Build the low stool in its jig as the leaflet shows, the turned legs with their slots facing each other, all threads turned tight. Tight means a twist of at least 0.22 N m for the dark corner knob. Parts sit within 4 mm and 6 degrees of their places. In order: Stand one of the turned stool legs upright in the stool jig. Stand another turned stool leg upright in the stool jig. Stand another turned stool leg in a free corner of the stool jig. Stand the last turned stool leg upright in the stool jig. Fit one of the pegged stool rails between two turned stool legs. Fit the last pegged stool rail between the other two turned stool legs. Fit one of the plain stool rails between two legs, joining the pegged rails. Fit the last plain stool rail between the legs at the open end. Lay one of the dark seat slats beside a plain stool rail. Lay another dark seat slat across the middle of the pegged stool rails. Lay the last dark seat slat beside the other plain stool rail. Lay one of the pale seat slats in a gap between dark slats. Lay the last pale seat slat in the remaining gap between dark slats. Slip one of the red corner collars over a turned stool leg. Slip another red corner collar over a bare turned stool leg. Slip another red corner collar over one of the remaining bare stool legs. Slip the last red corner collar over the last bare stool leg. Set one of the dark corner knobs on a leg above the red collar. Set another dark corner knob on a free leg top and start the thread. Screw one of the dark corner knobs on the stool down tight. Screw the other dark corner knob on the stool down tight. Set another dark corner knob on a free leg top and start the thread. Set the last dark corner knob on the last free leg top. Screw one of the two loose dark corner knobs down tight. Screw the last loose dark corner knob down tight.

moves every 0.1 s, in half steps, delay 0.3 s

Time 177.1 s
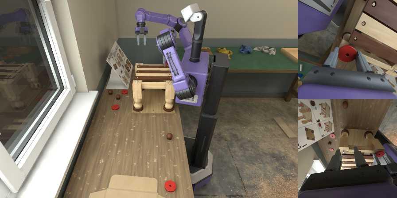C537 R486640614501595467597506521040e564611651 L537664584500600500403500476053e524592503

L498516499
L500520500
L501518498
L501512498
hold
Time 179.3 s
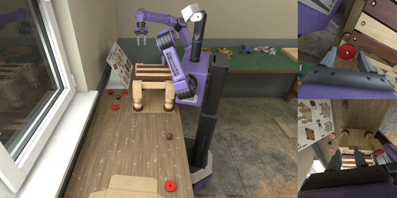C537 R486640614501595467597506521040e564611651 L536664583500600500403500476066e524592502

L379508429e450518428
L380510428e452522429
L379508429e457524432
L379506429e459526436
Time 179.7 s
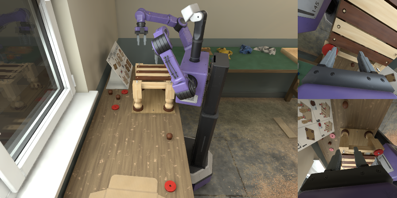C537 R486640614501595467597506521040e564611651 L521659574501600501403501476066e516593491

L376504430e464528441
L375502432499498502503e467530447
L376500434
L376500434
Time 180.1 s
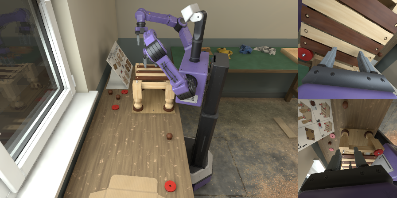C537 R486640614501595467597506521040e564611651 L500660562501600501403501476066e509597479

L375502436
L378516435499500502504
L384536437e464544474
L394562440e462550474
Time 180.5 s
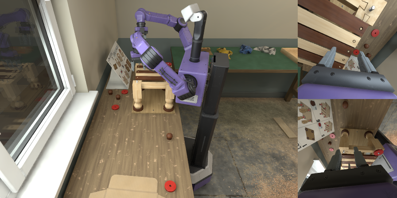C537 R486640614501595467597506521040e564611651 L480660551501600501403501476069e504602470

L405584445e461556476
L418600450e461558479
L432612459500500500500e465558481
L441620462e466558486
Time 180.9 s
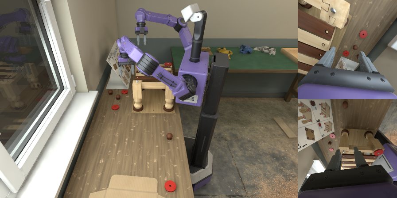C537 R486640614501595467597506521040e564611651 L460665540501600500403501476073e498609465

L451628466e468560488
L457628467e471560490
L462628470e474560493
L469612474e477554495
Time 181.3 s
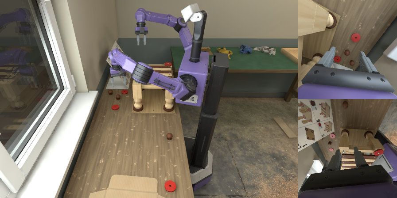C537 R486640614501595468597506521040e564611651 L448683532501600500403501476073e492618462

L474590482e482544499
L484560488e488530500
L491534495
hold
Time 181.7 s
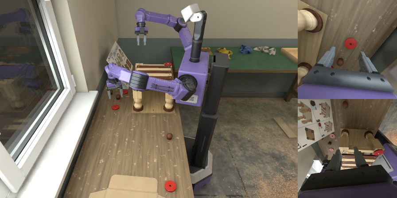C537 R486640614501595468597506521040e564611651 L441704526501600500403501476073e487628460

hold
hold
L500514500
L499530502
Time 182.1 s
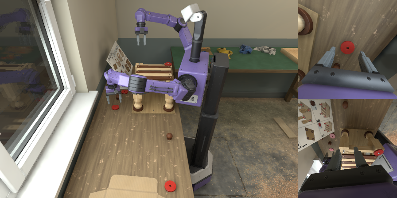C537 R486640614501595467597506521040e564611651 L439712525501600500403501476073e486632460

L498548503
L498558503
L498558503499500502500
L499548502
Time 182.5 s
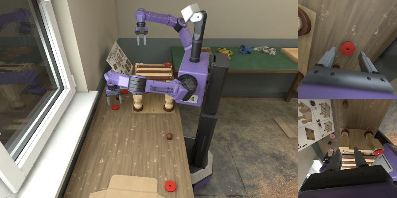C537 R486640614501595468597506521040e564611651 L439715525501600500403501476073e486633461

L500530500
hold
L500504500
L500500500500500500467
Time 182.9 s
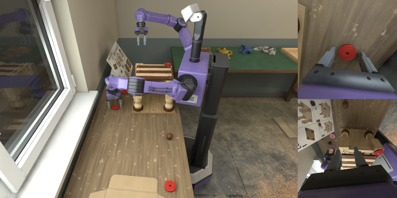C537 R486640614501595468597506521040e564611651 L438724525500600499403500475073e484637463

L500500500
hold
hold
hold
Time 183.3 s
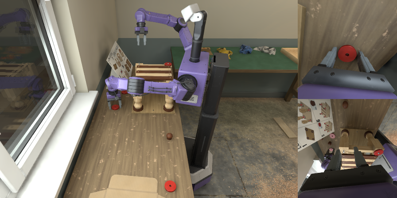C537 R486640614501595468597506521040e564611651 L438725525500600500403500475054e484637463

hold
L500480500e502498492
L502456504
L509424512
L518402525
L532390543e516446512
L542390558e515446525
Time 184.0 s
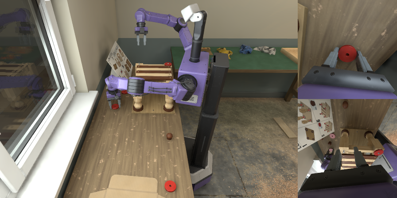C537 R486640614501595467597506521040e564611651 L438723525500600500403500475054e484637462

L549394569e515448533
L550398575
L550400579
L548402583
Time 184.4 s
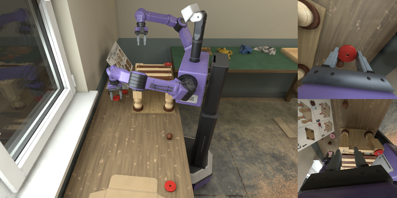C537 R486640614501595468597506522040e564611651 L442706532500600500403500475054e487628464

L544404585
L541406590e520464571
L540408592e522470576
L541412595e526474581
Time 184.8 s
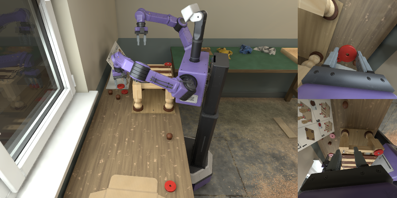C537 R486640614501595468597506522040e564611651 L450688545500600500403500475054e490619472

L549416593e531474580
L561422593e535476577
L576430586
L587440581
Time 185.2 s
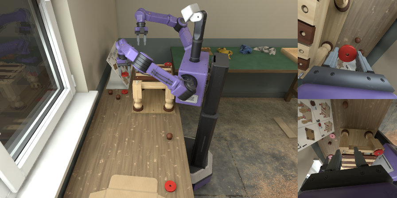C537 R486640614501595468597506521040e564611651 L457673560500600499403500475054e493613485

L594456573
L592474565
L568502546
L540522527
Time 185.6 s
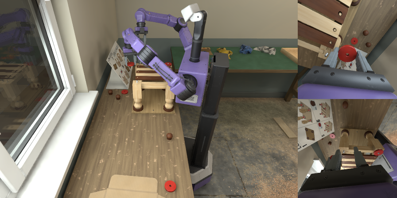C537 R486640614501595468597506521040e564611651 L468660575500600499403500475054e500609498

L517526510
L505518503
hold
hold
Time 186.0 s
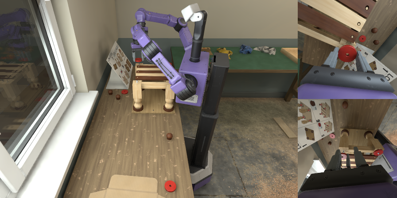C537 R486640614501595467597506522040e564611651 L481659585500600499403500475054e505606504

L500502500
hold
hold
hold
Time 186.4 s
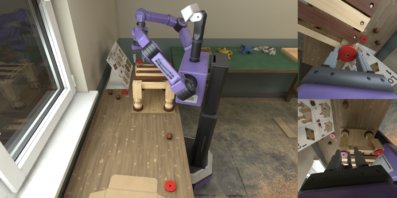C537 R486640614501595468597506521040e564611651 L482661585500600500403500475054e504607504

hold
hold
L501504498e494506499
L501510498
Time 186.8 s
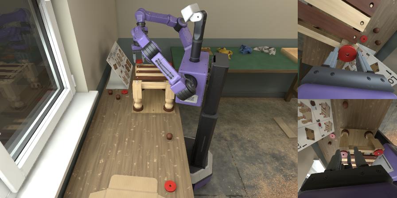C537 R486640614501595467597506521040e564611651 L481661585500600500403500475054e504607504

L501514498
L501514498
L501510498
hold
hold
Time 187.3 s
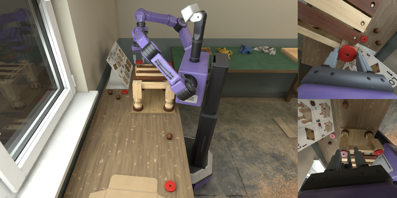C537 R486640614501595467597506521040e564612651 L482663585500600500403500475054e504608504

hold
L498508499
L500516500
L500520500
L500520500
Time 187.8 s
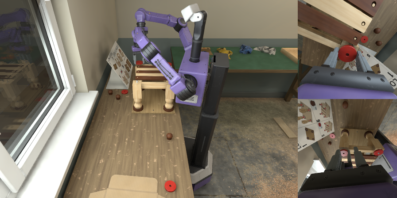C537 R486640614501595467597506521040e564611651 L482664585500600500403500475054e503608504

hold
hold
hold
L500500500500500500512
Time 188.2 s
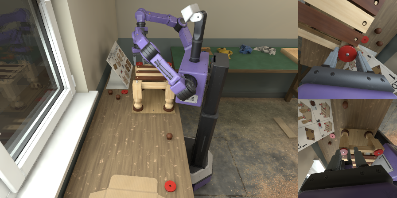C537 R486640614501595467597506521040e564611651 L482667585500600500403500475054e503608504

hold
hold
hold
hold
hold
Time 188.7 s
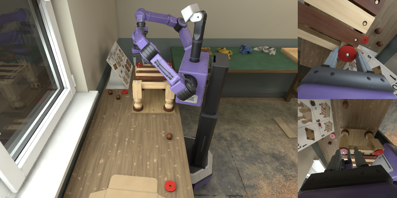C537 R486640614501595467597506521040e564611651 L481667585500600499403500475054e502609504

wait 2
L500498500
L500488500
L500474500
L501454498
L502442497
L501446494
